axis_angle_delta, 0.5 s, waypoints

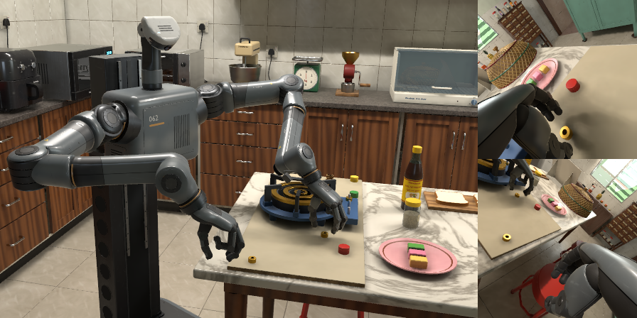R 564 -250 123, 0 0 -100, 71 70 0, 30, tips 17 23 123, 26 70 125, 6 70 124, -13 40 66. L 588 199 49, 0 0 -100, -99 -13 0, 48, tips 17 -15 124, 26 -79 125, 6 -79 124, -13 -40 66. Base. Camera 1270 -1042 681, -61 74 -29, 77 64 2

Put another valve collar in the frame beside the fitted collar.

right position: 0.0 0.0 0.0; gripper: 3.1; thumb: 0.0 0.0 0.0; index: 0.0 0.0 0.0; middle: 0.0 0.0 0.0; ring: 0.0 0.0 0.0
left position: 0.1 0.0 -1.2; gripper: 3.7; thumb: 0.0 -0.6 0.0; index: 0.0 0.5 0.0; middle: 0.0 0.5 0.0; ring: 0.0 0.0 0.0
base: 0.0 0.0 0.0
